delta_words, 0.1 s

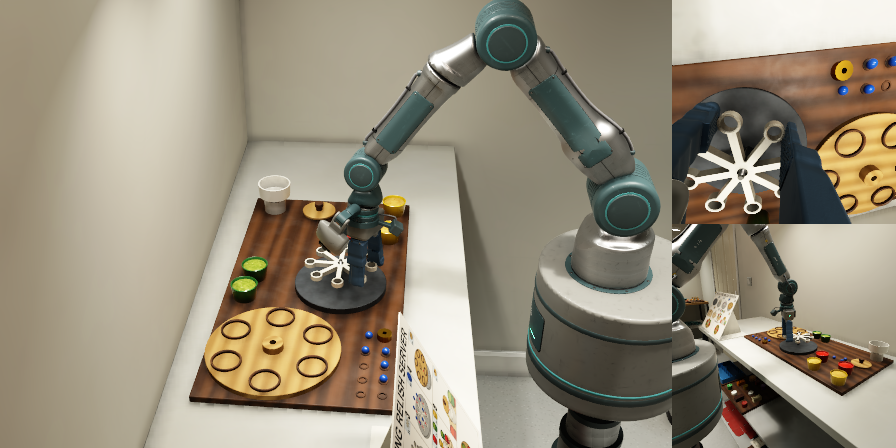R 41 1084 1518, -6 99 -11, -49 -13 -86, 74. Base. Camera 2026, 0 53 85, 100 0 0

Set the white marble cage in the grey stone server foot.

R down 18 close 10 B500500500
